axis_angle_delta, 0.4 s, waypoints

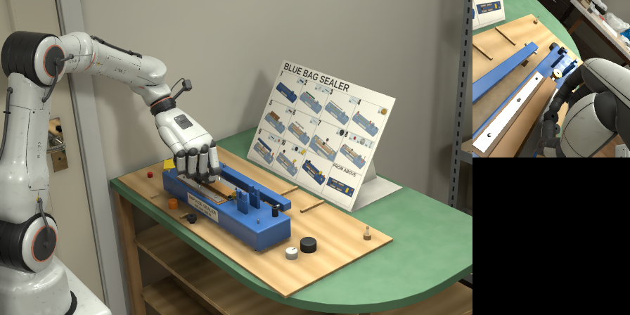R 550 99 92, -1 -1 -100, 14 -99 1, 8, tips 25 46 154, 25 85 156, 9 64 89, -14 61 79, -31 60 72. Base. Camera -321 -1293 960, 52 73 -44, 80 -60 -5

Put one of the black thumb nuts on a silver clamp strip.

position: -0.2 -0.1 -0.2; gripper: 0.0; thumb: 0.1 0.5 -0.2; index: 0.1 -0.5 -0.1; middle: 0.0 0.0 0.0; ring: 0.0 0.0 -0.1; little: 0.1 0.0 0.0
base: 0.0 0.0 0.0
